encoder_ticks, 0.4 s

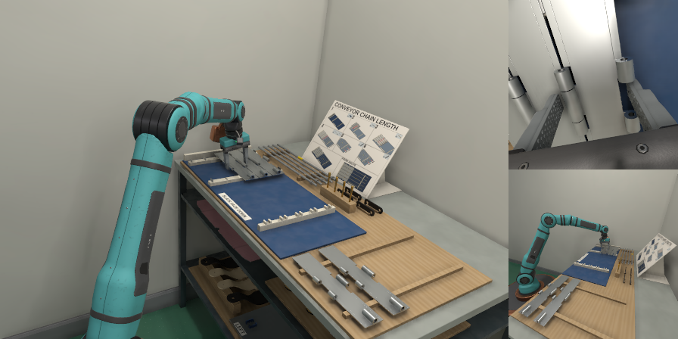R joints -65 24 81 -6 69 -46, 437 766 43, 14 6 -99, -91 -39 -15, 72. Camera 265 -774 705, 14 90 -40, 99 -13 7
1305,2321,2968,1979,2829,1526,72

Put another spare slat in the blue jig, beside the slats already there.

1306,2318,2955,1980,2844,1523,72
